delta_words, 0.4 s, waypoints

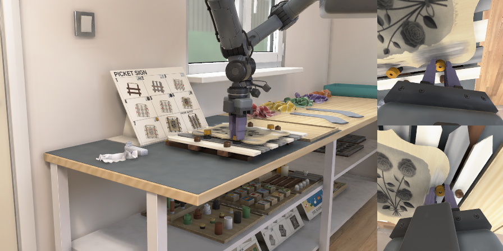R 209 284 1587, 0 100 0, 17 0 99, 24. L 158 284 1336, 0 100 0, 50 0 -86, 24. Base. Camera 354, 0 19 98, 100 0 0

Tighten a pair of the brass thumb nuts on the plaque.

R left 1 down 1 cw 5 open 10 L left 1 down 1 near 1 cw 5 open 10
